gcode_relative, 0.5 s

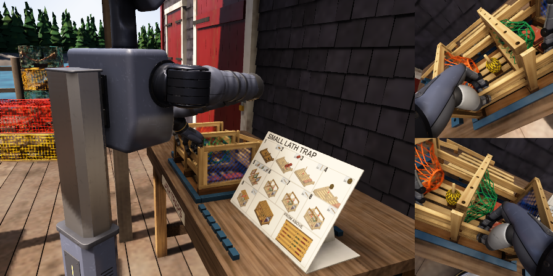R 396 49 142, 15 23 -96, 81 -59 -2, 4, tips 14 37 124, 22 54 126, 7 56 125, -10 43 55, -22 42 51. L 481 188 139, -3 -7 -100, -84 54 -1, 4, tips 15 -38 125, 24 -56 125, 6 -56 126, -10 -42 56, -22 -42 51. Base. Camera -517 -744 545, 76 59 -27, 62 -79 2

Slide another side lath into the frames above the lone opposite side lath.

T1 G91 G1 X0.0 Y0.0 Z0.0 A0.0 B0.0 C0.0 S12.5
T1 M100 (thumb) -4.0 -25.1 7.7
T1 M100 (index) 2.9 19.2 6.3
T1 M100 (middle) 1.5 12.8 4.1
T2 G91 G1 X0.0 Y0.0 Z0.0 A0.0 B0.0 C0.0 S12.5
T2 M100 (thumb) -3.3 27.6 9.0
T2 M100 (index) 1.9 -14.6 3.8
T2 M100 (middle) 0.8 -16.5 6.3
T2 M100 (ring) 0.5 -0.6 -0.7
